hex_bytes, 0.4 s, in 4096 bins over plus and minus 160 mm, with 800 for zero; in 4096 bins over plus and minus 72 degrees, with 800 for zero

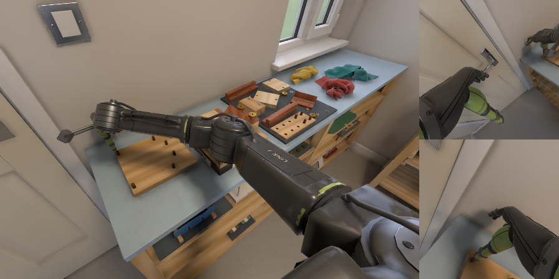R -348 436 482, -17 96 22, -60 -28 75, 96, tips 18 -8 125, 24 106 124, 7 106 125, -10 40 66, -21 39 59. L -497 195 179, 0 100 0, 45 0 -89, 96, tips 15 12 123, 21 -106 124, 4 -106 125, -13 -107 122, -28 -104 102. Base. Camera 512, 0 69 73, 100 0 0

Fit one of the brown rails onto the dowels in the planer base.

7FE82B7648008008000007EA7D07F88008008008008008008008008008008008008018067FD800800800000800800800800800800800800800800800800800800800800800800
